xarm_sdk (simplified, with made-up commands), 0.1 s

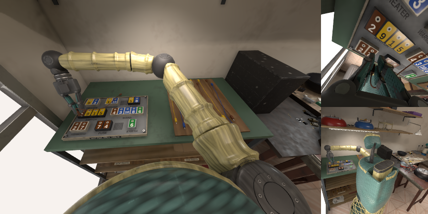R 628 216 123, -49 -2 -87, 3 -100 0, 11. Base. Head -22 46. Camera 126 -30 526, 64 -26 -72, -38 -93 0
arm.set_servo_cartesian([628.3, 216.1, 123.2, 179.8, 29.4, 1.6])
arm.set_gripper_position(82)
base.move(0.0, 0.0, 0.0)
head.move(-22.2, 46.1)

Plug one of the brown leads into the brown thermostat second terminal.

arm.set_servo_cartesian([633.5, 220.4, 120.0, 179.8, 29.5, 1.5])
arm.set_gripper_position(4)
head.move(-22.0, 46.1)
